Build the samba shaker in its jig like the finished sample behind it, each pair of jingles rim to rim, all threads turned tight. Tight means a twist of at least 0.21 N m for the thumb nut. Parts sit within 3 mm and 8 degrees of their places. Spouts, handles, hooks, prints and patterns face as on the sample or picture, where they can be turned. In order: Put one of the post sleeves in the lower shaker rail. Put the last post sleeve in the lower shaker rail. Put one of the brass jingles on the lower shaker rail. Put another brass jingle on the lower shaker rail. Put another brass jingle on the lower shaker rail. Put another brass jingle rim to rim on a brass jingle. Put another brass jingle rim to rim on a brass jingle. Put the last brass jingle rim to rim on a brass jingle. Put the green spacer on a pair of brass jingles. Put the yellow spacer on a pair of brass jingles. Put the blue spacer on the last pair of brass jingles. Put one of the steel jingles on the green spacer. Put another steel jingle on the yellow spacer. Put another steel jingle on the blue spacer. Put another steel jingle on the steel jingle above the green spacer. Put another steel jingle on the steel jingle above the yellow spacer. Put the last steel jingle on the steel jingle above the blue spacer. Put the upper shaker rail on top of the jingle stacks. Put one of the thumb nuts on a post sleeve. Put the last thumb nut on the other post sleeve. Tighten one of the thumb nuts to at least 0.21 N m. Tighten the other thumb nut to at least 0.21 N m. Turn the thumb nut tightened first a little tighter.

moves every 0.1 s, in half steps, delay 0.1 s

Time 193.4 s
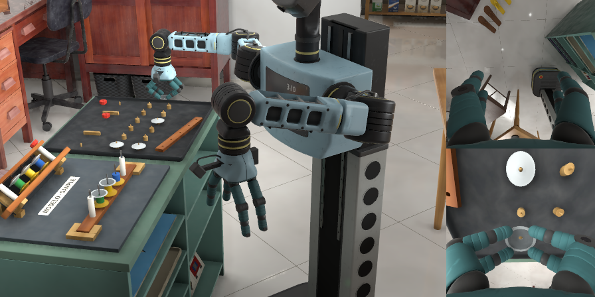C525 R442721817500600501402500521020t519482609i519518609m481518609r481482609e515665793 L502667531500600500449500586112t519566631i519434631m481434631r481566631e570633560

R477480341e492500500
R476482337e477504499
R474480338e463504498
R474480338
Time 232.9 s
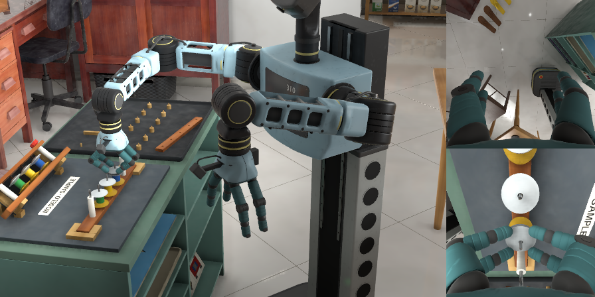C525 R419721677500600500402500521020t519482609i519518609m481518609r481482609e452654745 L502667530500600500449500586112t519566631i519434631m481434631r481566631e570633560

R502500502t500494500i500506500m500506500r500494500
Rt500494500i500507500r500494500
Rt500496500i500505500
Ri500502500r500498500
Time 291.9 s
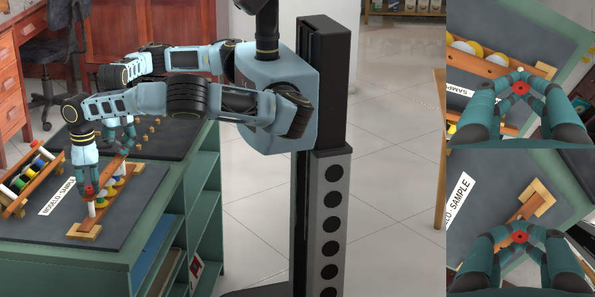C525 R422708691500600500590500543000t519495629i519503628m481503629r481497629e442665764 L409709633500600500507500400000t519505630i519493631m481495631r481507631e478636603

R502498502500642500500t500508497m500485492 L504498499500640500500
R502498502500642500500 L502498500500640500500t499489494r500482491
R502498502500642500500 L504498499500642500500
R502498502500642500500e500502498 L502498500500642500500
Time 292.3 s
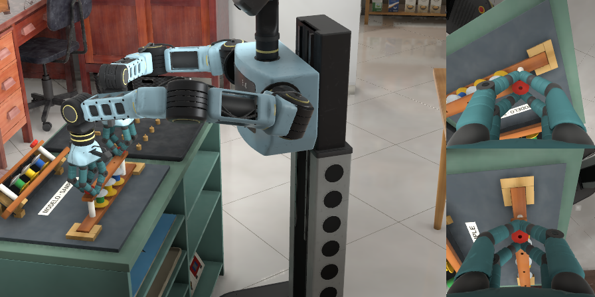C525 R422708690500600499593500462000t519496629i519502628m481503629r481497629e442666764 L409709633500600500432500427000t519504630i519493631m481495630r481506630e478638601

R502498502500642500500t499508496m500484491 L502498500500642500500
R502498502500642500500 L502498500500640502500
R502498502500642500500 L504498499500640502500
R502498502500642498500e500502498 L504498499500640500500
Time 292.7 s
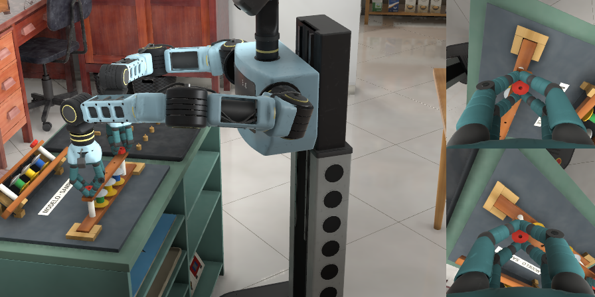C525 R422708690499600500535500406000t519496629i519502628m481504630r481497629e442666763 L409708633500600500400500500000t519504630i519493631m481495630r481506631e478641600

R502496502500642498500 L504498499500640500500
R502498502500642500500 L502498500500640500500
R504498501500642500500 L502498500500642500500e500510500
R504498501500642500500 L502498500500642500500r500482490
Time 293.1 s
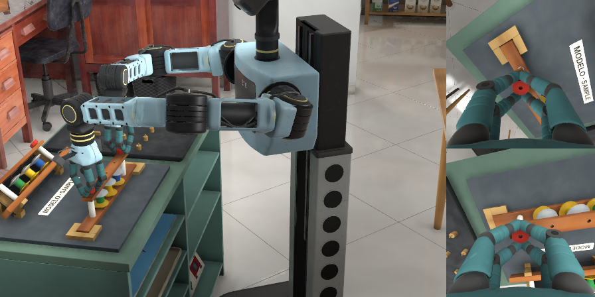C525 R421708691500600500455500411000t519496629i519502628m481504630r481497629e442667763 L409709633500600500432500573000t519504630i519493631m481495630r481507631e477644599

R504498501500642500500e500504498 L502498500500642500500
R502498502500642500500 L502498500500640500500
R504498501500642500500 L504498499500640500500
R504496501500642500500 L504498499500640500500
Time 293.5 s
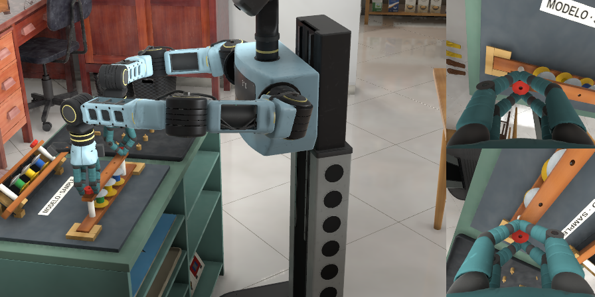C525 R421709691500600501404500473000t519496629i519503628m481504630r481497629e442668763 L409709633501600500508500600000t519504630i519493631m481496630r481507631e477645598

R504496499500642500500e500502498 L504498499502640500500
R502496500500642500500 L502498500502642500500
R502498500500642500500 L502498500500642500500
R502498500500642500500 L502498500500642500500
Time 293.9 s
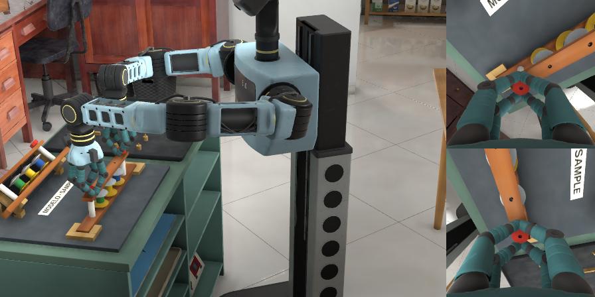C525 R422708691500600501415500553000t519495629i519503628m481504630r481497629e442669762 L409709633500600500578500563000t519502629i519495630m481496630r481507631e477647598

R502498500500642500500 L504498499500640500500e498502502
R502498502500618500500 L504498501500616500500
R502498502500574502500 L504498501500572500500
hold
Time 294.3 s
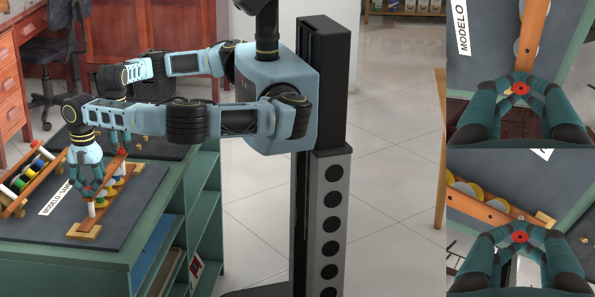C525 R422709691501600500479500598000t519495629i519502628m481504630r481497629e443670762 L409709633500600500599500488000t519502629i519495630m481496630r481507631e477648597

Rt499507497i500490495m500486493r500512494
R504496499500502500500t499505498i500493496m500489494r500509495 L502496500
hold
hold
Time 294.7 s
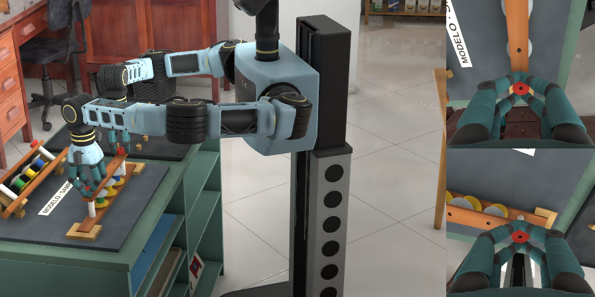C525 R422709691500600500493500600000t519495629i519502628m481503630r481497629e443671762 L409709633500600500597500474000t519502629i519495630m481496630r481507631e477648597

R502498500
Ri500493497m500489495
hold
L504496501
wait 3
R502494500 L502494500t500493497i500514492m500514492r500485492
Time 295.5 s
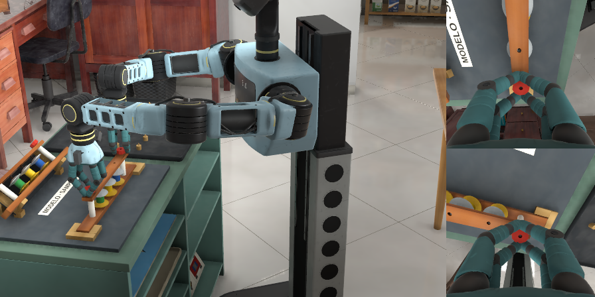C525 R422709691501600500493500600000t519495629i519503629m481504630r481497629e443671762 L409708633500600499597500474000t519502629i519495630m481495630r481507631e477648597

R502492500500492500500t499501499i500497498m500494496r500504497 L502492500500492500500t500498499i500508495m500508495r500491495
R502492500500450500500t499493501i500507501m500505500r500494501e498490498 L502492500500452500500t500508501i500497499m500497499r500502499
R502496500500402500500t499488502i500513502m500513501r500487502e498488500 L504496499500406500500t499514502i500489501m500489501r500509501
R502498500500366500500t500488502i500514502m500514502r500486502 L504498499500370502500t499514502i500486502m500489501r500511501
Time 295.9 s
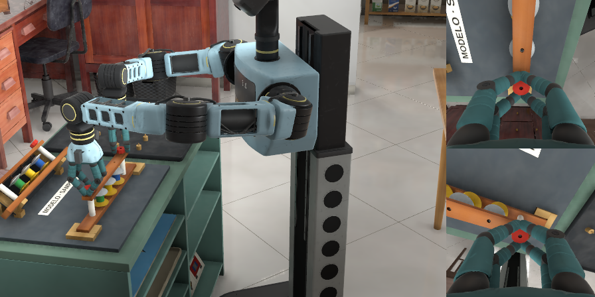C525 R422708691501600500479500598000t519493629i519506629m481505630r481494629e442670762 L409708633500600499599500488000t519506630i519495629m481493630r481507630e477648598

R504500501500354500500t500490501i500512501m500514501r500487501 L504498499500354502500t499512501i500486502m500490501r500511501
R502500500500350500500t500496501i500507501m500507501r500494501 L502498500500350502500t500504500m500495500r500506500
R502500500500348500500t500499500i500502500m500502500r500499500 L502500500500350500500i500498500r500502500
R502498500500346500500t500501500i500499500m500499500e498490498 L502500500500350500500r500499500
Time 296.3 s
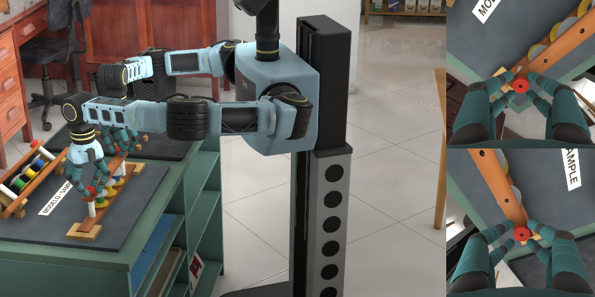C525 R422708691500600501413500549021t519481631i519519631m481518631r481481631e442669762 L409708633500600500575500566022t518518631i519481632m481483631r481518631e477647598

R502498500498346500500 L502500500500350500500t500499500r500499500e501490506
R502498502498348500500t500501500 L502498500500350500500i500502500
R502498500500348500500 L502498500500350500500
R502500502500348500500 L504498499500348500500
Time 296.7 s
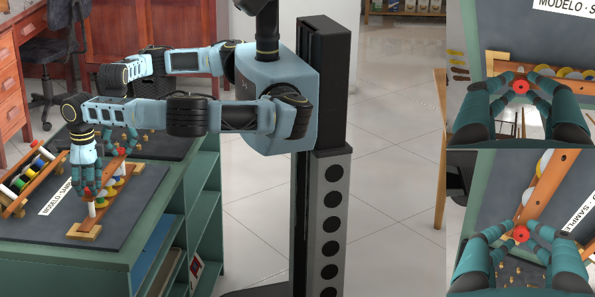C525 R422708691500600500407500463019t519483631i519518631m481517631r481482631e442667763 L409708633500600500498500600019t518517631i519482631m481483631r481517631e477645598

R502500500500348500500 L504500501500348500500
R502500500500348500500 L502500502500350500500
R502500500500346500500e500494498 L502500502500350500500e500484510
R502500500500346500500 L502498500498350500500
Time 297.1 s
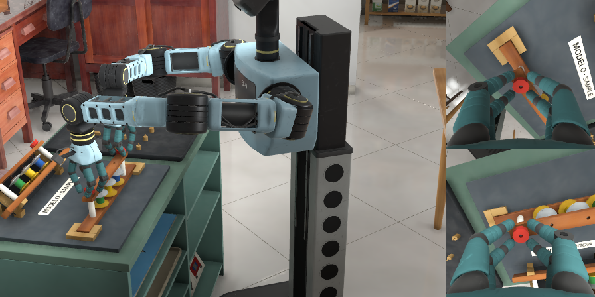C525 R422708691500600500470500405018t519483631i519517631m481517631r481483631e442667763 L409708633500600501421500562018t518517631i519483631m481483631r481517631e478643599

R502500500500348500500 L504498499498350500500
R502498500500348502500 L502498500500350500500
R502498500500348502500 L502500500500350500500
R502498500500346502500e500494502 L502500500500348500500
